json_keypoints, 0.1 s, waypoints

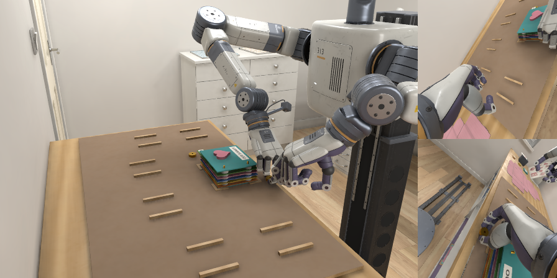R 352 85 24, 0 0 -100, 0 100 0, 19, tips 15 23 125, 24 57 126, 6 56 126, -10 40 65, -22 39 59. L 439 349 147, 0 0 -100, -83 56 0, 20, tips 17 -23 107, 17 -71 108, 6 -44 74, -10 -40 66, -21 -39 59. Base. Camera 815 876 518, -31 -87 -39, -94 34 -2
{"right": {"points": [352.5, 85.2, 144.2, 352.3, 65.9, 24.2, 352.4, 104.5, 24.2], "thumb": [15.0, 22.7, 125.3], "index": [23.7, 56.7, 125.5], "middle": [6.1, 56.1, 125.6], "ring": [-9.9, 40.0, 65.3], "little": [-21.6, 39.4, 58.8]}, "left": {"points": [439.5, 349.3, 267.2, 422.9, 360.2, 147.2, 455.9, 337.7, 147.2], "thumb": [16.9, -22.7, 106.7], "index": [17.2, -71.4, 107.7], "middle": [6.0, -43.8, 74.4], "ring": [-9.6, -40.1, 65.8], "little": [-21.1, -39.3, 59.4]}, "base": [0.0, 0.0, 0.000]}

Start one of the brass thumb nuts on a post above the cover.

{"right": {"points": [352.8, 86.5, 141.9, 352.6, 74.8, 21.9, 352.8, 97.3, 21.8], "thumb": [16.1, 40.4, 121.3], "index": [22.7, 50.5, 123.4], "middle": [6.1, 51.6, 123.0], "ring": [-9.8, 40.0, 61.0], "little": [-20.5, 39.3, 56.3]}, "left": {"points": [440.0, 349.9, 266.8, 423.4, 360.6, 146.7, 456.4, 338.4, 146.8], "thumb": [17.0, -22.5, 106.7], "index": [17.3, -71.4, 107.6], "middle": [6.0, -43.8, 74.5], "ring": [-9.7, -41.2, 64.7], "little": [-21.4, -39.7, 59.0]}, "base": [0.0, 0.5, 0.000]}
